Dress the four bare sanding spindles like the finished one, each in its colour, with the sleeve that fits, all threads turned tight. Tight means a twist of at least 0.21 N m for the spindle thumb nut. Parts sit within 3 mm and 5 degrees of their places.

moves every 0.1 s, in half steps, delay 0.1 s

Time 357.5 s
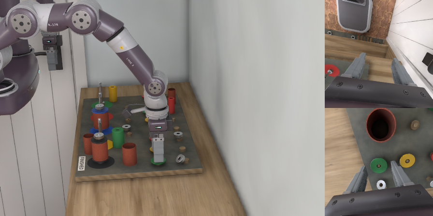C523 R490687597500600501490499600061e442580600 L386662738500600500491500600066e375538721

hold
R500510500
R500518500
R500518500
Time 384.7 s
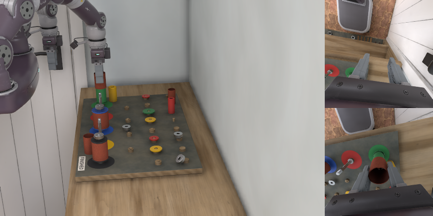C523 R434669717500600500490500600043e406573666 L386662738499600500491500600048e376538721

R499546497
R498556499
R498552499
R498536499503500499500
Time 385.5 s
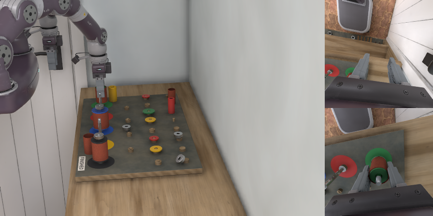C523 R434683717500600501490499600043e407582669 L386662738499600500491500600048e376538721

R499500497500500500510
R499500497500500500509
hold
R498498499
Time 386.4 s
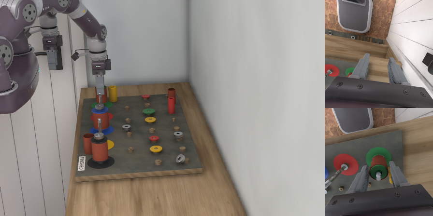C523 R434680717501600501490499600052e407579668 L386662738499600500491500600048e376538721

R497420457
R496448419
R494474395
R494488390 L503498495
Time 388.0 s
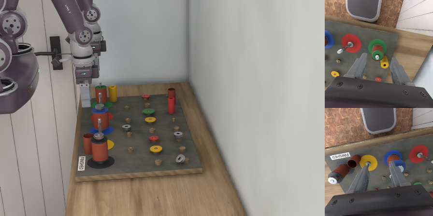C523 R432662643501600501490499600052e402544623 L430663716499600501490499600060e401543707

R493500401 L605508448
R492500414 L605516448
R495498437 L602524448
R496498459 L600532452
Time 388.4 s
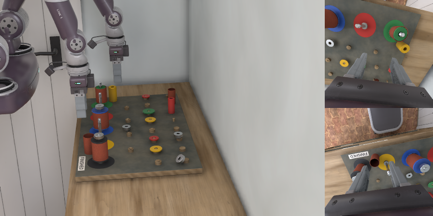C523 R431662621501600501490499600052e401542613 L454665704499600501490499600060e414551702

R499498478 L593546455
L584560459
L565572468
L544576480
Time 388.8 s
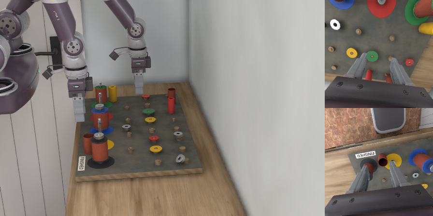C523 R431662615501600501490500600052e401541610 L473675694498600501490499600060e427565696

L523562488
L509542496
L501520498
hold
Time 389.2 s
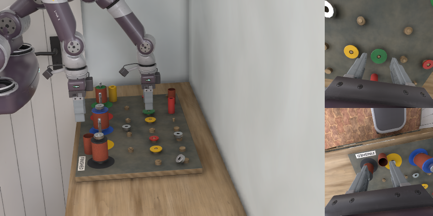C523 R431662615501600500490500600052e401541610 L480688691499600501491499600060e434578694

L500500500
hold
L499498502
hold
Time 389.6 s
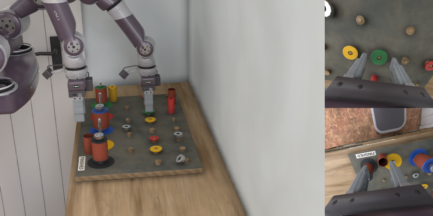C523 R431662615501600500490500600052e401541610 L480689691499600501491499600060e434579694

L497498501
R496498502
hold
hold
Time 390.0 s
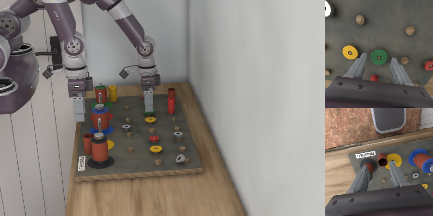C523 R431662615501600500490500600052e401541610 L480689691500600501490499600060e434578694

hold
L497510501
L497520501
L499520502
L500514500
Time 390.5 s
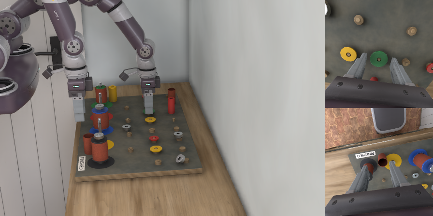C523 R431662615501600500490500600052e401541610 L480691691500600501490499600060e435580694

L498508499
L498504499
hold
hold
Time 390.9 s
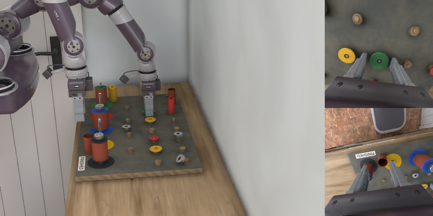C523 R431662615501600500490500600052e401541610 L480693691500600501490499600060e435582694

L497498501500500500480
hold
hold
hold
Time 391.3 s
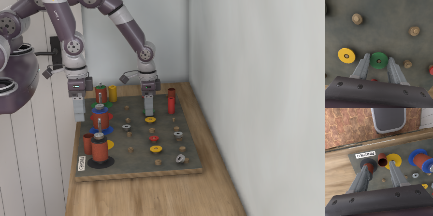C523 R431662615501600500490500600052e401541610 L480693691499600501491499600045e435582694

L497494501
L497472501
L494444503
L478418510
L457408521
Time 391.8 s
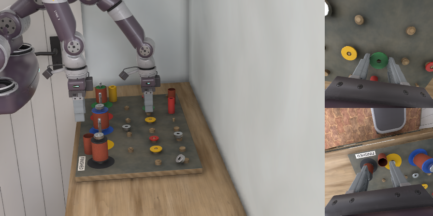C523 R431662615501600500490500600052e401541610 L480688691500600501491499600045e434578694

L434418533
L418440542
L407462548
R500500500 L399480550
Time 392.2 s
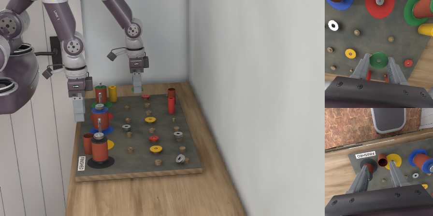C523 R431662615501600500490500600052e401541610 L468672697501600500491500600045e423560698

L395492552
L398496552
L406498550
L417500544
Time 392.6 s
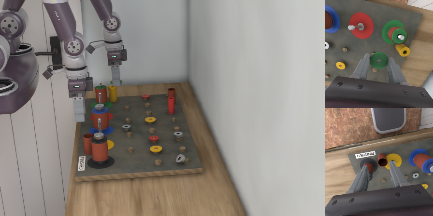C523 R431662615501600500490500600052e401542610 L447669708500600500491500600045e412551705

L437500533
L457500521
L479500509
L492500502
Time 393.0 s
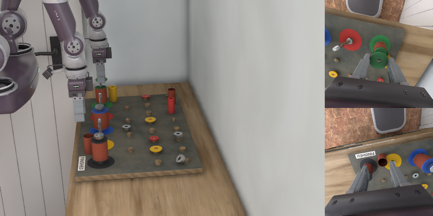C523 R431662615501600500490500600052e401542610 L435669715500600500491500600045e406548709

hold
hold
L498504499
L498508499
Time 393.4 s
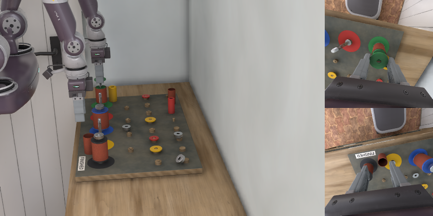C523 R431662615501600500490500600052e401542610 L434669716499600500490500600045e406548709

L498510499
L497510501
L497510501
L498512499
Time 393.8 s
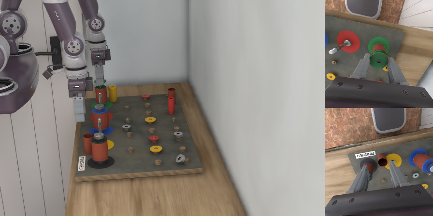C523 R431662615501600500490500600052e401542610 L434672716499600500491500600045e408549710

L498516499
L498520499
L500516500
L498510499
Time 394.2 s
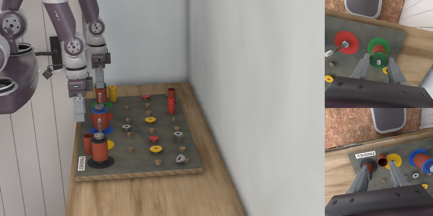C523 R431662615501600500490500600052e401542610 L434675716499600500491500600045e410552710

hold
hold
hold
hold
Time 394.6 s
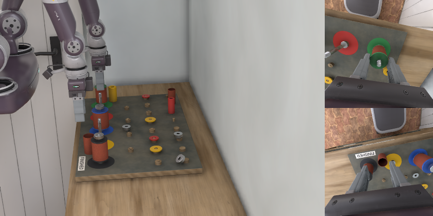C523 R431662615501600500490500600052e401542610 L434677716500600500491500600045e411553710

L497498501500500500510
hold
hold
hold
L498486499
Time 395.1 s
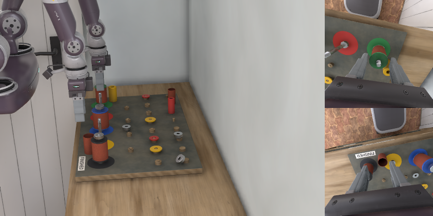C523 R431662615501600500490500600052e401542610 L433677716499600500491500600055e411553711

L498462499
L506450482500492500489
L520452454500478500500
L533466427500468500500
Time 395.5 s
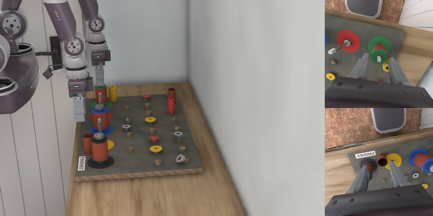C523 R431662615501600500490500600052e401542610 L434671715500600500489500599044e407549709

L541484410497462501500
L545496403497458501500
L546500402498456499500
L545502403498458499500
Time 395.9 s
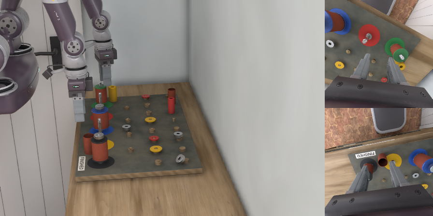C523 R431662615501600500490500600052e401542610 L442666698499600501463499593044e408548698

L543504402498458499500
L542508404498458499500
L543516407498458499500
R497498501 L543530410497456498500
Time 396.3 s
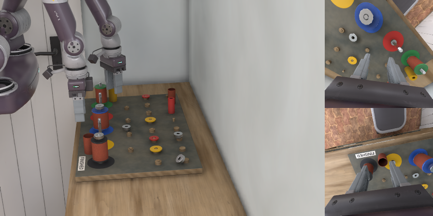C523 R431662615501600500490500600052e401542611 L451667678499600502437498578044e413552687

L539548414497456498500
L530562432498460499500
L519568456498466499500
L510562476498472499500
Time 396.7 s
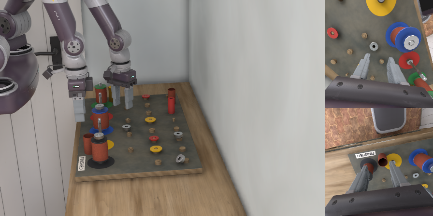C523 R431662615501600500490500600052e401541610 L459676661499600501417498555044e421563676

L504548489498480499500
L499528497499488497500
hold
hold
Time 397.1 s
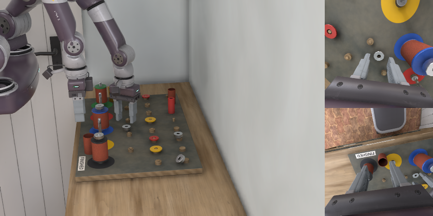C523 R431662615501600500490500600052e401541610 L461687658499600501409498542044e425572673

hold
L500518500
L500536500
L499538502
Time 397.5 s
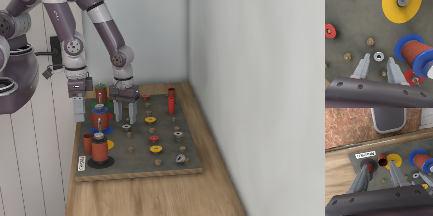C523 R431662615501600500490500600052e401541610 L461688658499600501409499542044e425573673

L499526502498500499500
L497514501
L497506501498500499479
hold
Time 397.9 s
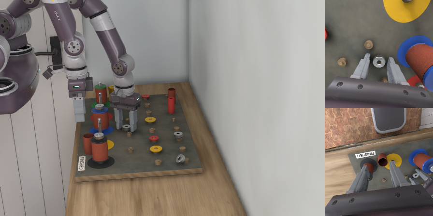C523 R431662615501600500490500600052e401541610 L461694658499600500409499542044e427578672

hold
hold
L499494502500496500500
L499470502500484500500
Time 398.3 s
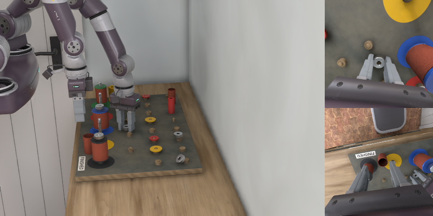C523 R431662615501600500490500600052e401541610 L461695658499600500409499541029e427578672

L494442506500470500500
L488418521500448500500
L480406539500430500500
L468412563500420500500
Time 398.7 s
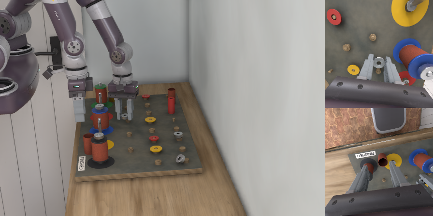C523 R431662615501600500490500600052e401541610 L460682660500600500401500515029e423569675

L460430581501418503500
L453454593501418503500
L451470601501416503500
L449486604502418501500
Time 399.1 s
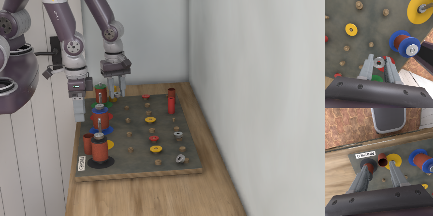C523 R431662615501600500490500600052e401542610 L452669677500600499410500457029e415555685

L449494604502420501500
L447496608502418501500
L448498606502418501500
L450500598502424501500
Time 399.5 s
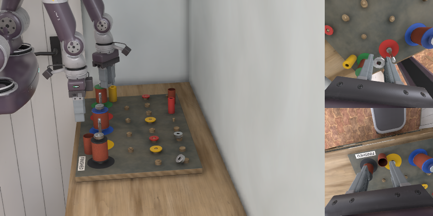C523 R431662615501600500490500600052e401542610 L442668698500600499448499414029e409549698

L457500586502434501500
L468498563503452502500
L478498542503466502500
L488498521
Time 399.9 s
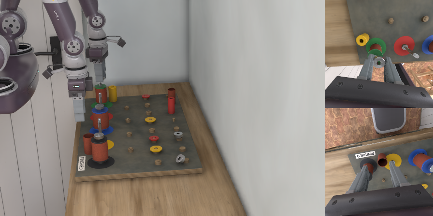C523 R431662615501600500490500600052e401542610 L434668714499600500488500401029e405547708

hold
L497500501500500500500
hold
L498498499
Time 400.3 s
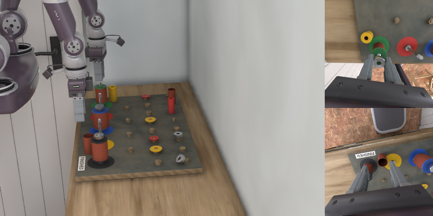C523 R431662615501600500490500600052e401542610 L433668716499600500493500400029e405547709

hold
hold
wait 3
L498506499
L498512499
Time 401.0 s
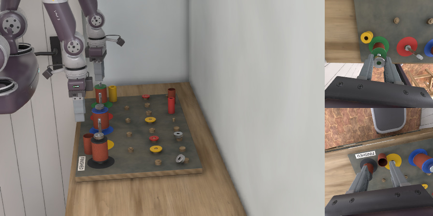C523 R431662615501600500490500600052e401542610 L434668716499600500493500400029e405547709

L498514499
L498510499
L498510499
L498512499
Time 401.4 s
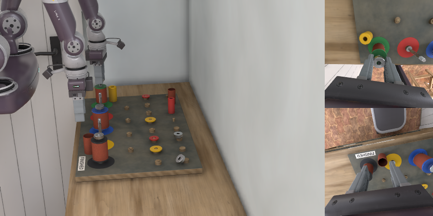C523 R431662615501600500490500600052e401542610 L434671716499600500493500400029e407549710

L498512499
L498508499
hold
hold
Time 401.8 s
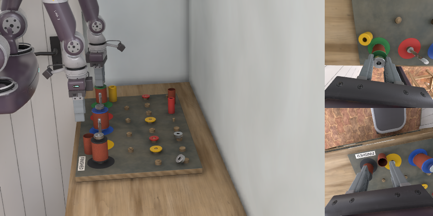C523 R431662615501600500490500600052e401541610 L434673716499600500493500400029e408551710

L498502499500548500500
L498500499500598500500
L498500499500620500500
L498500499500622500500
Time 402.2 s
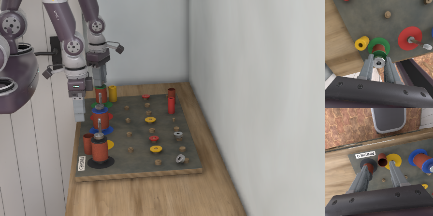C523 R431662615501600500490500600052e401542610 L434673716499600500451500413029e409551710

L498500499500622500500
L498500499500622500500
L500500500500622500500
L500500500500622500500
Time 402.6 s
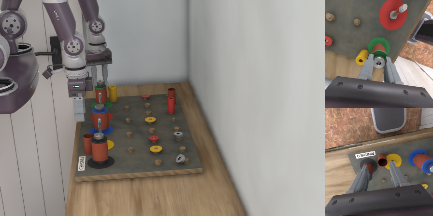C523 R431662615501600500490500600052e401542610 L434673716499600500402499482029e409551710

L500500500500622500500
L500500500500620500500
L500500500501622498500
L501500498501616498500
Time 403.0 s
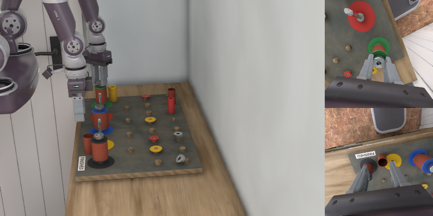C523 R431662615501600500490500600052e401542610 L434673716499600500423500564029e409551710

L501500498500590500500
L501500498500560500500
L501500498500544500500
L501500498501540498500
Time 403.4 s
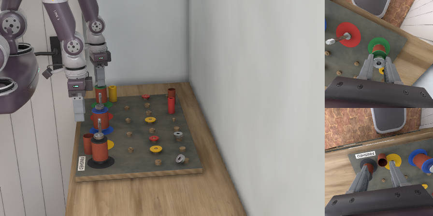C523 R431662615501600500490500600052e401542610 L433673716499600500471500596029e409551710

L501500498501540498500
L501500498500546500500
L501500498502572501500
L501500498500602500500
